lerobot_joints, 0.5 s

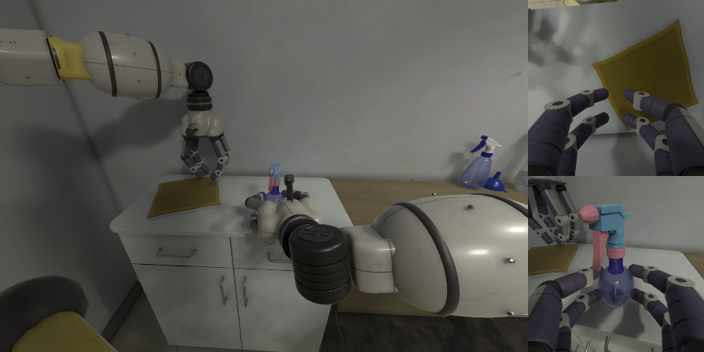R joints 106 8 -97 122 -152 74 6, 638 239 67, 76 54 -35, 58 -81 0, 50, tips 29 -38 233, 29 38 233, -29 44 234, -29 -44 234. L joints -29 135 33 90 -52 84 131, 691 548 96, 0 -1 -100, -32 95 0, 30, tips 30 27 234, 29 -28 234, -29 -28 235, -29 28 235. Torso joints 401. Camera 164 41 430, 80 40 -45, 45 -89 0
{"right_j1.pos": 105.5, "right_j2.pos": 7.6, "right_j3.pos": -96.9, "right_j4.pos": 121.7, "right_j5.pos": -152.4, "right_j6.pos": 73.8, "right_j7.pos": 6.5, "right_grip.pos": 25, "right_thumb_x.pos": 29.4, "right_thumb_y.pos": -37.8, "right_thumb_z.pos": 233.5, "right_index_x.pos": 29.5, "right_index_y.pos": 38.1, "right_index_z.pos": 233.4, "right_middle_x.pos": -29.5, "right_middle_y.pos": 44.3, "right_middle_z.pos": 233.9, "right_ring_x.pos": -29.5, "right_ring_y.pos": -44.0, "right_ring_z.pos": 234.0, "left_j1.pos": -29.4, "left_j2.pos": 134.9, "left_j3.pos": 32.7, "left_j4.pos": 89.8, "left_j5.pos": -52.1, "left_j6.pos": 84.2, "left_j7.pos": 130.8, "left_grip.pos": 15, "left_thumb_x.pos": 29.7, "left_thumb_y.pos": 27.3, "left_thumb_z.pos": 234.1, "left_index_x.pos": 29.5, "left_index_y.pos": -28.2, "left_index_z.pos": 234.3, "left_middle_x.pos": -29.5, "left_middle_y.pos": -27.8, "left_middle_z.pos": 234.6, "left_ring_x.pos": -29.5, "left_ring_y.pos": 28.0, "left_ring_z.pos": 234.5, "t1.pos": 401.3}

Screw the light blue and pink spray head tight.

{"right_j1.pos": 105.9, "right_j2.pos": 11.6, "right_j3.pos": -97.0, "right_j4.pos": 123.5, "right_j5.pos": -152.0, "right_j6.pos": 72.0, "right_j7.pos": 5.3, "right_grip.pos": 18, "right_thumb_x.pos": 29.5, "right_thumb_y.pos": -26.4, "right_thumb_z.pos": 230.6, "right_index_x.pos": 31.5, "right_index_y.pos": 23.5, "right_index_z.pos": 229.3, "right_middle_x.pos": -27.5, "right_middle_y.pos": 27.2, "right_middle_z.pos": 229.8, "right_ring_x.pos": -27.5, "right_ring_y.pos": -25.9, "right_ring_z.pos": 229.9, "left_j1.pos": -29.3, "left_j2.pos": 136.2, "left_j3.pos": 27.5, "left_j4.pos": 90.5, "left_j5.pos": -51.1, "left_j6.pos": 79.2, "left_j7.pos": 155.4, "left_grip.pos": 15, "left_thumb_x.pos": 29.7, "left_thumb_y.pos": 27.4, "left_thumb_z.pos": 234.0, "left_index_x.pos": 29.5, "left_index_y.pos": -27.9, "left_index_z.pos": 234.2, "left_middle_x.pos": -29.5, "left_middle_y.pos": -27.7, "left_middle_z.pos": 234.7, "left_ring_x.pos": -29.5, "left_ring_y.pos": 27.9, "left_ring_z.pos": 234.6, "t1.pos": 401.5}
